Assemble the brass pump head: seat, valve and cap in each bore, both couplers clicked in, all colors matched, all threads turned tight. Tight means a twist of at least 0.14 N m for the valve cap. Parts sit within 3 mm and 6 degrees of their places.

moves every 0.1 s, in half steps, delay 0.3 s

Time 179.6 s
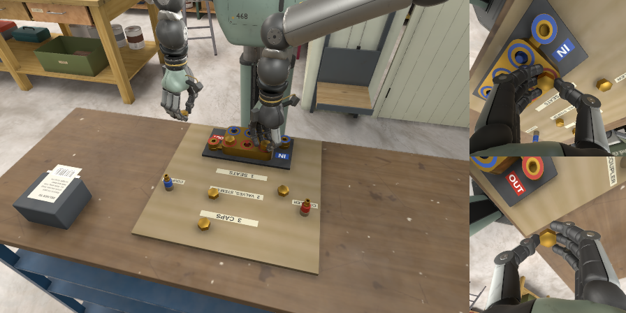C545 R456623421497600496438495422023t500479645i523513645m500520646r477514645e402514453 L519635398500600500525500403023t500518644i523484646m500477647r477484646e584528391

L502498502498608500500t500493498i500501500r500501500
L502498502500608500500
L503500504500610498500e487482505
L503500504498608500500
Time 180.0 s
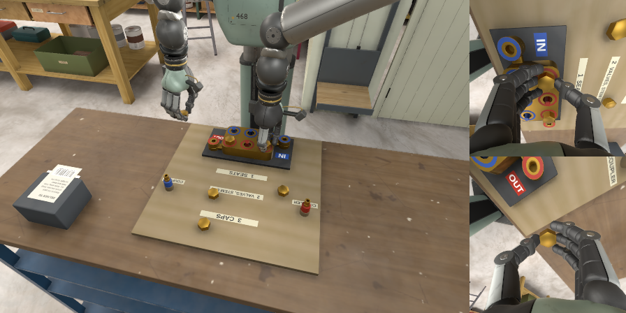C545 R456623421497600496438495422023t500479645i523513645m500520646r477514645e402514453 L518635398500600500448500415023t500518644i523485646m500478648r477485646e582524393

L505500503498608500500
L505500503498608500500e487480509
L505500503498610500500
L505500503498610500500
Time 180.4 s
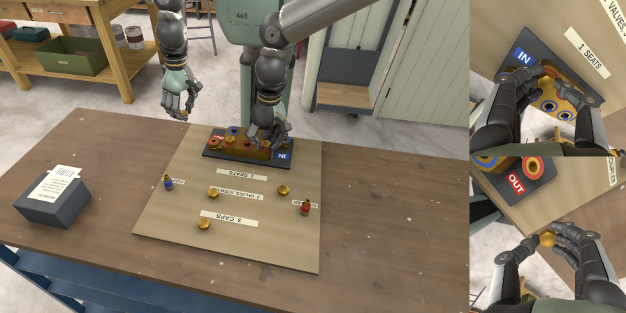C545 R456623421497600496438495422023t500479645i523513645m500520646r477514645e402514453 L518635399500600500402500480023t500519645i523485646m500478648r477485646e580521394

L504500501498610500500e485480509
L504500501498608498500
L504500501498604498500
L504500501500600500500
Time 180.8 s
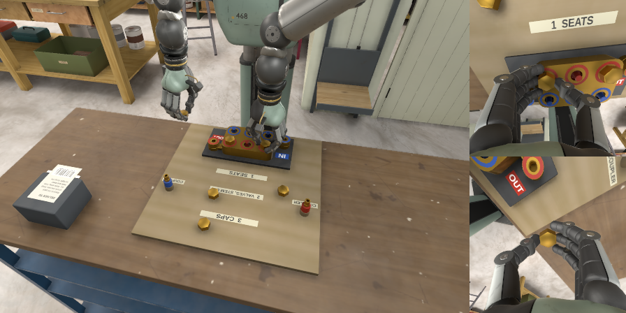C545 R456623421497600496438495422023t500479645i523513645m500520646r477514645e402513453 L518635399500600500419500558023t500519645i523485646m500479648r477485646e577516396

L506500499500574500500t500496499m500504499
L506500497500534500500t500501500m500501500
Li500499500m500499500r500499500
L504500497500500500500
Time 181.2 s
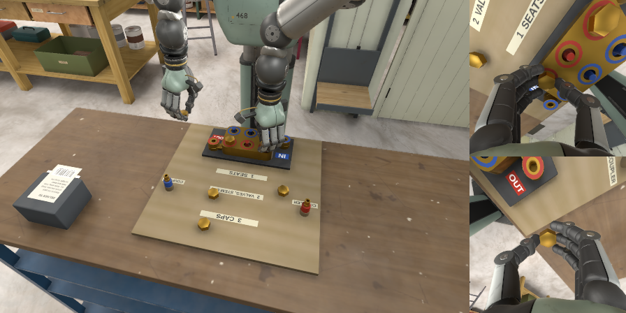C545 R456623421497600496438495422023t500479645i523513645m500520646r477514645e402513452 L519635399500600500474500597023t500519645i523485646m500479648r477485646e575512398

Lt500500499i500498500m500498500r500498500
Li500498500m500498500r500498500
Lt500504500i500494500m500495500r500494500
L502498502t500505500i500493501r500493501
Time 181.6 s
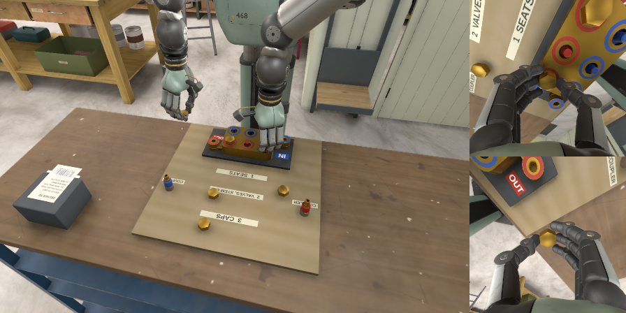C545 R456623421497600496438495422023t500479645i523513645m500520646r477514645e402513452 L519635399500600501479500598026t500522645i523484646m500478648r477485646e575512398

Lm500495499r500493501
Li500496501m500499499
L500492502500480500500t500501500m500501499
L500482502500450500500t500499500m500502500e517512495
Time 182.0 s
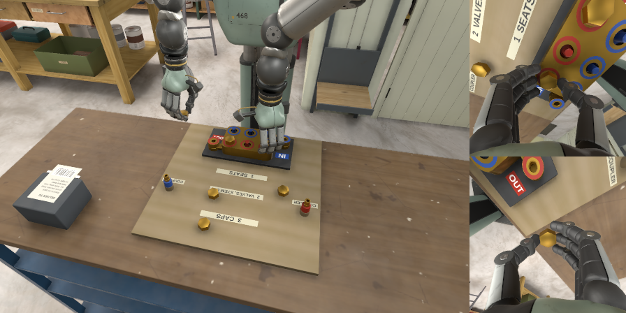C545 R456623421497600496438495422023t500479645i523513645m500520646r477514645e402513452 L519635399500600500478500598035t500526645i523478646m500474647r477478646e575512398

L502480502500422500500t500499500i500499500m500502500e529520490
L504488501500402500500
L502496502500394500500
L500498500500392500500
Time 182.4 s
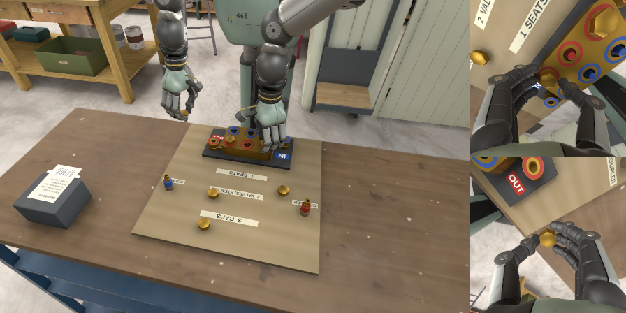C545 R456623421497600496438495422023t500479645i523513645m500520646r477514645e402514453 L519632399500600500446500584034t500527645i523476647m500475647r477476646e579514397

L500498502500390502500
L500498502500390502500e509518492
L502500502502390500500
Rt500507498m500491498r500499500 L502498502502390500500
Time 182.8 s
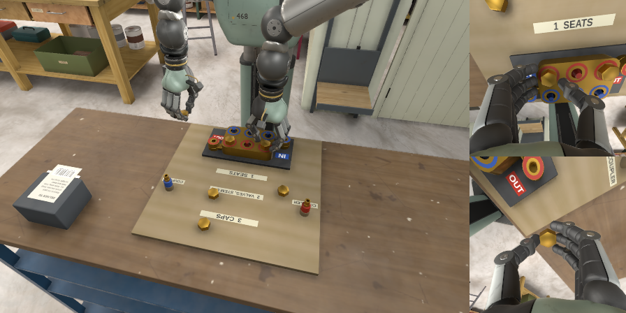C545 R456623421497600496438495422023t500479645i523513645m500520646r477514645e402514453 L519632399500600500402500520034t500526645i523476647m500475647r477476646e582519395

L502500502500390500500e507516495
L500500502500392500500
L501498504502392500500
L500498502502390500500
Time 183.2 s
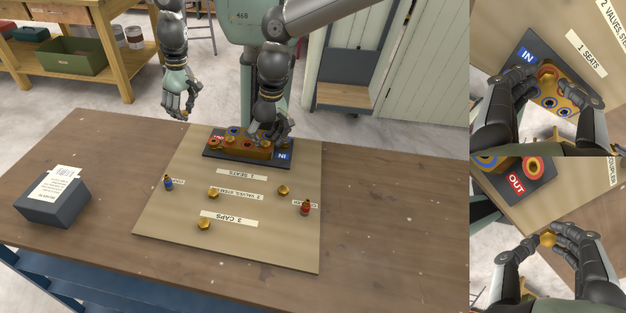C545 R456623421497600496438495422023t500480645i523513645m500520647r477514645e402514453 L519632398500600500419500441033t500526645i523476647m500475647r477476646e584523393

L502498502500392500500e505516495
L502500502500392500500e500502498
L502498502500390500500
L500498502500390500500e503514495
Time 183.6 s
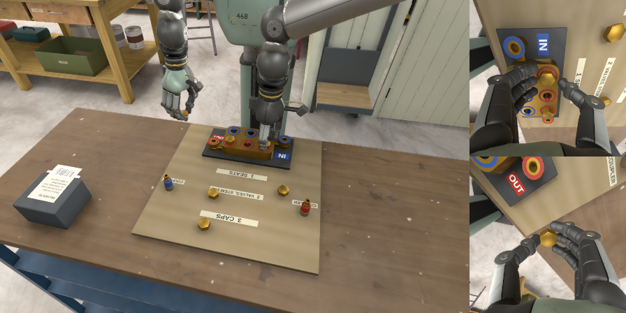C545 R456623421497600496438495422023t500480645i523513645m500520647r477513645e402514453 L519632399500600500487500401033t500526645i523476647m500475647r477476646e585527392

L500500502500392502500
L502500502502390500500e505518495
Ri500499500m500489497 L502506502502398500500
L502518502500412500500
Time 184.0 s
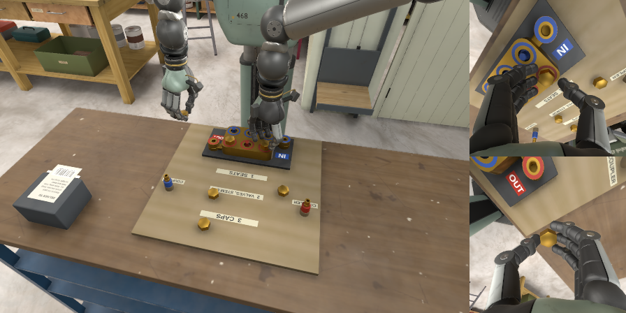C545 R456623421497600496438495422023t500480645i523513645m500520647r477513645e402514453 L519632399500600500564500423033t500526645i523476647m500475647r477476646e586529391

L500520502500442500500t500496500i500504500m500504500r500504500e499520494
L500508502500476500500t500495500i500505500m500505500r500505500e498506498
L500500502500494500500t500495500i500505500m500505500
Lt500495500i500505500m500499500r500505500
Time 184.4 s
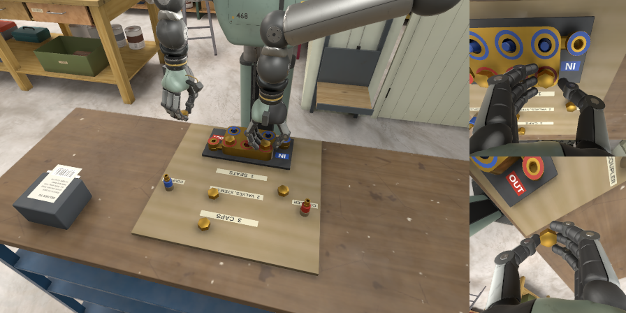C545 R456623421497600496438495422023t500480645i523512645m500520647r477513645e402514453 L519635399500600500597500475032t500526645i523476647m500476647r477477647e586534390

Lt500499500i500501500m500502500r500501500
Lt500496499i500501500m500503499r500501500
Lt500494497i500502499m500506498r500502499
Lt500493497
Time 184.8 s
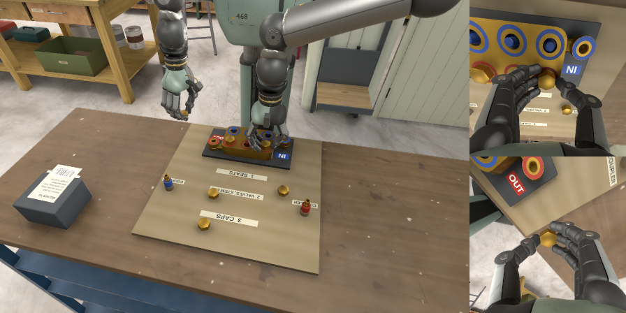C545 R456623421497600496438495422023t500480645i523512645m500520647r477513645e402514453 L519635399500600500598500478026t500521645i523482647m500477647r477482647e586534390

L502498502498516500500t500493498i500504499m500507499r500504499
L504498501498540500500m500508498
L504498501500568500500
L502498502500592500500m500509498e494484503
L502498502500604500500i500501500m500510498r500501500
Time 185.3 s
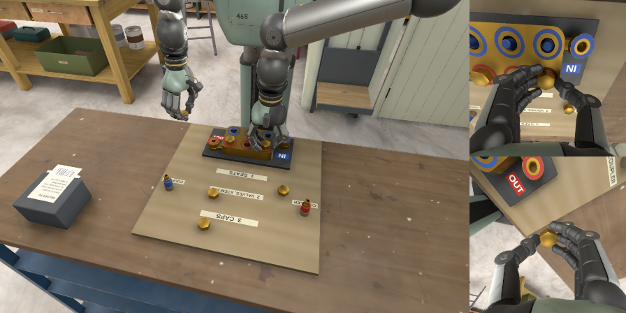C545 R456623421497600496438495422023t500480645i523512645m500520647r477513645e402514453 L519635398500600500593500465023t500518644i523485646m500477647r477485646e586533390

L502498502498608500500
L502498502498608500500t500494498i500501500r500501500e491480506
L503498504498610498500
L503498504498610498500i500501500
